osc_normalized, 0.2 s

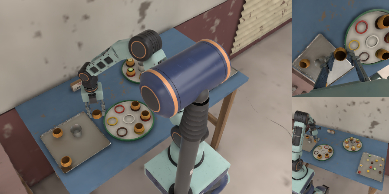R 514 140 100, 1 0 -100, -47 -88 -1, 48. Base. Camera -346 497 1217, 52 -41 -75, -63 -78 -1

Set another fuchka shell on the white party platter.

[0.020, -0.306, 0.002, -0.003, 0.005, 0.002, 0.32, 0.000, 0.000, 0.000]
